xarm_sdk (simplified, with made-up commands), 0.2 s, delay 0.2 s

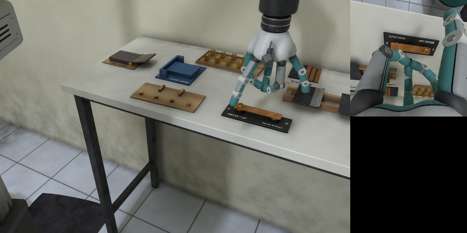R 294 -592 950, 0 1 -100, 93 36 0, 4, tips 0 -9 132, 94 -31 143, 7 8 133, -7 8 133, -93 -30 143. Base. Camera -370 -436 1329, 82 7 -57, 7 -100 -2
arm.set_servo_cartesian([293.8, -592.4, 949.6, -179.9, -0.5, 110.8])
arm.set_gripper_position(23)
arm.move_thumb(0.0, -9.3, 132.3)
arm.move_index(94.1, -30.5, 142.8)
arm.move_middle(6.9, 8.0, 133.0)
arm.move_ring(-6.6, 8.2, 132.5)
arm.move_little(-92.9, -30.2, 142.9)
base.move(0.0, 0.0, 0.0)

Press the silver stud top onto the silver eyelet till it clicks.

arm.set_servo_cartesian([281.9, -626.1, 934.6, -179.8, -0.1, 110.8])
arm.set_gripper_position(0)
arm.move_thumb(0.0, -6.8, 129.8)
arm.move_index(93.4, -30.3, 143.5)
arm.move_middle(4.2, 5.4, 130.6)
arm.move_ring(-3.5, 5.4, 130.2)
arm.move_little(-93.0, -30.4, 142.8)
base.move(0.0, -0.2, 0.0)
